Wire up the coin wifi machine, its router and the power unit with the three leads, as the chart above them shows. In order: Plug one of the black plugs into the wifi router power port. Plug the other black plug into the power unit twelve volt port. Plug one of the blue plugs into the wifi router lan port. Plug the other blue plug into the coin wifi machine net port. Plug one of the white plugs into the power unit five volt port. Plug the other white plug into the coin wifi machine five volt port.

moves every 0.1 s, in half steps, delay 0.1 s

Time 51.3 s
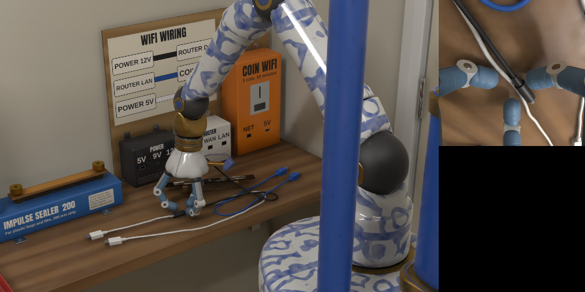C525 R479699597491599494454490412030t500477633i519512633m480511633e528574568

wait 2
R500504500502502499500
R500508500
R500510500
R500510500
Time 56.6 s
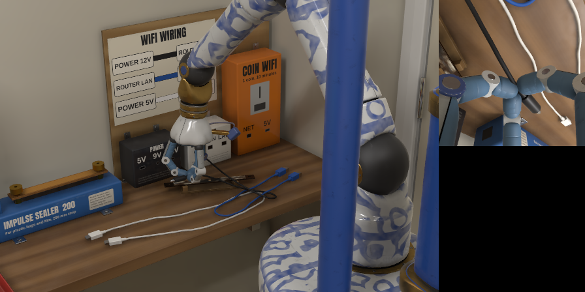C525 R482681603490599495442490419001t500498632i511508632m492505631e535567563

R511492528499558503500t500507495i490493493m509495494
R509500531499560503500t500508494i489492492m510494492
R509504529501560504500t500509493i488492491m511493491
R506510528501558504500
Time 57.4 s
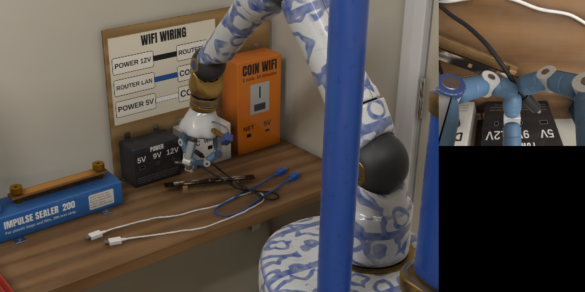C525 R485682615486599505402487489001t500498631i511508632m492505631e532567562

R497526525501558504500
R494526528503558503500
R489528532503548501500
R482526537503536501500
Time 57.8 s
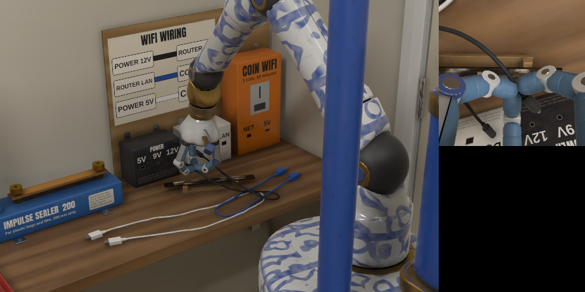C525 R484687620488599512406485530001t500498631i511508632m492505631e525571561

R480522533501522502500t500508495i490493493m509494493
R483516523501512502500t500507496i491494494m508495495
R492508514t500506496i492494494
hold
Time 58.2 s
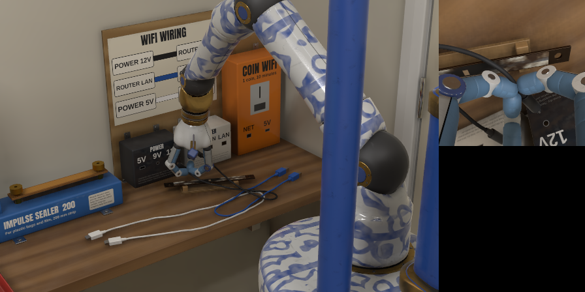C525 R481691627490598514413484547001t500498632i511508632m492505631e519577564

Rt500507495
Ri491494494
R498498501
R496494506
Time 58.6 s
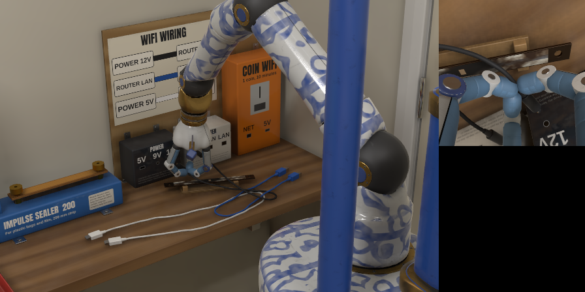C525 R481692628490598515413484547001t500498632i511508632m492505632e519578564

R493490511
R492490512500502500500
R492490512
R493494511
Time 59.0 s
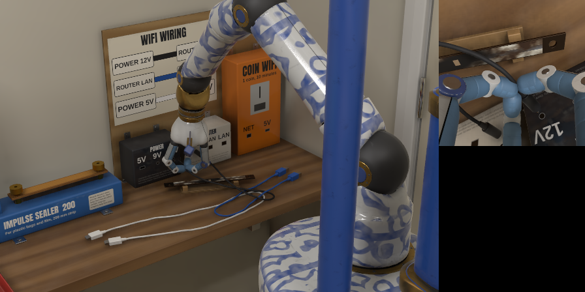C525 R479690630490598515414484548001t500498632i511508632m492505632e519578565

R496500512
R495504510
R497506510
R497504510501500502500
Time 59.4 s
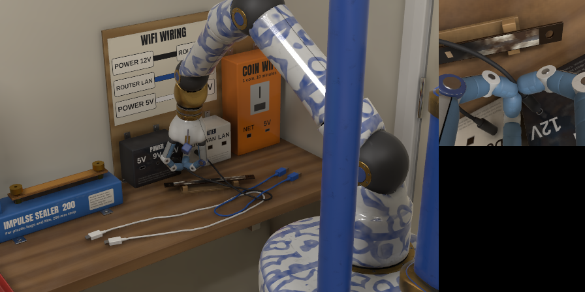C525 R478690632490598515414484548001t500498632i511508632m492505632e518580566

R497504510
hold
Rt500508494i490493492m509494493
Rt500509493i488492491m511494491
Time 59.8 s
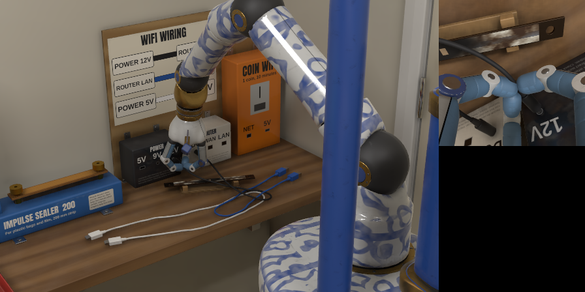C525 R478691633489598515414483548001t500497632i511507632m492505632e518581567

Rt500510492i487492490m512493490
hold
R499500503503500501500
R497498503511500507500
R497496503520500514500
R495494504523500517500
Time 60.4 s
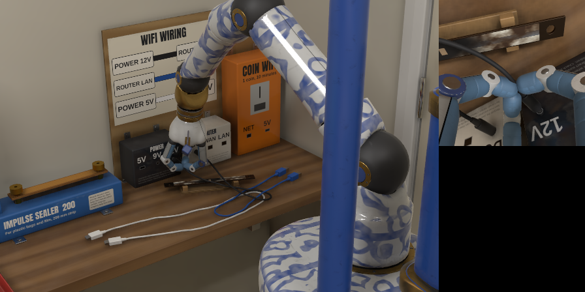C525 R478691633488598518414481547001t500497632i511507632m492505631e518580567

R495494504524500519500
R495494504524500519500
R494494507523500517500
R493496509514500510500
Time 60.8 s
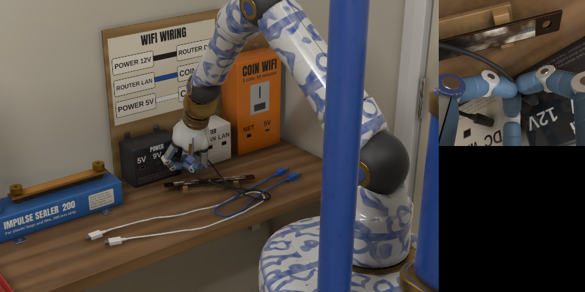C525 R477690634476591534417463542000t500497632i511507632m492504631e523575564

R490496512
R489496515503500501500
R487498518t500511493
R489498515
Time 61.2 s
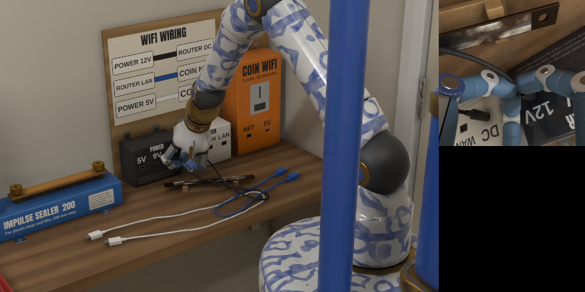C525 R476690635473588539419457540001t500497632i511506632m492504631e524575565

R487498518m511494491
R484498521
R483500522
R483500522
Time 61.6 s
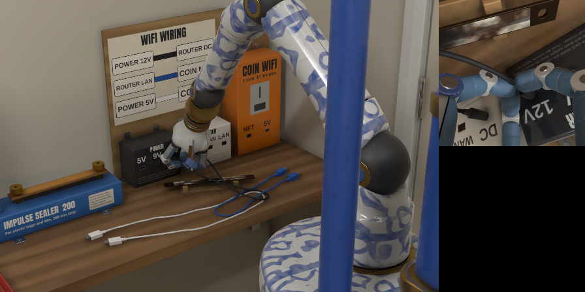C525 R476690636473588540419457539002t500495632i513503632m492503631e523575565

R484500519
R483500522
R481500522
R479500525
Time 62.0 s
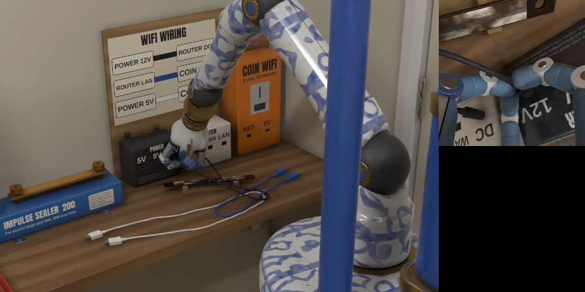C525 R475690638473588539419457540003t500495633i515500630m492502632e523576566

R497504503500500500500
R498502501
hold
hold
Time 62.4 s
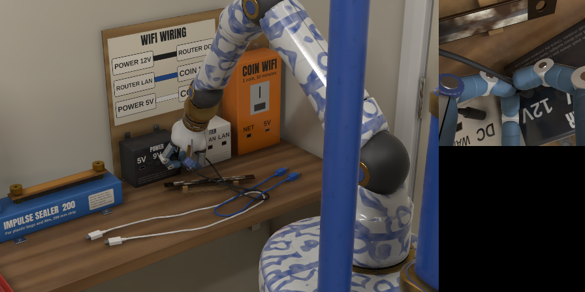C525 R475690637473588540419457540003t500496633i515501630m492503632e523576566

hold
hold
R496500500501500502500
R500500496
R500500496
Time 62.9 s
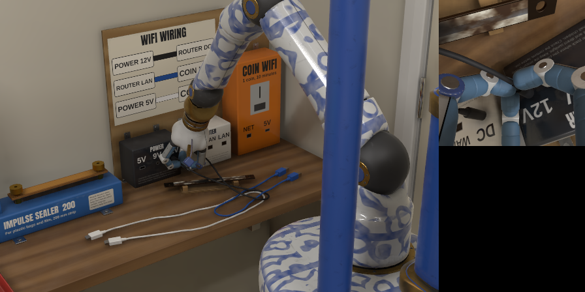C525 R475690637472588540419457540002t500496633i515502631m492503632e523576566

hold
hold
R497500499t500508492i486495492m510495491
R496500500t500499497i492499497m503499496
R497498499t500489499i499503500m495504499
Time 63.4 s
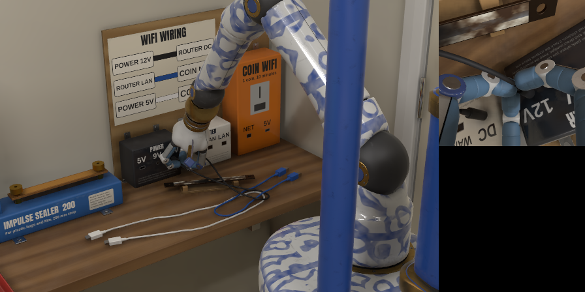C525 R475690637472587540419456540002t500497633i515503631m492504632e524575566

R499496498t500485500i502504501m492506501
R502494495t500486501i502505502m492508502
R504490494i502506502m494505502
R505482492t500498500i500504501m496504501
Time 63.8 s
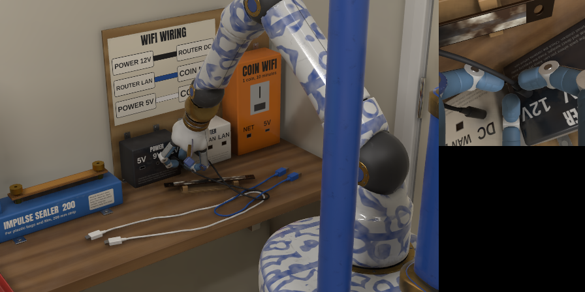C525 R475689636472587540419456540020t500482633i516507632m485508632e524575565

R507476489i500502500
R508476488m501500500
R507478491t500501500m501499500
R506486493i500499500
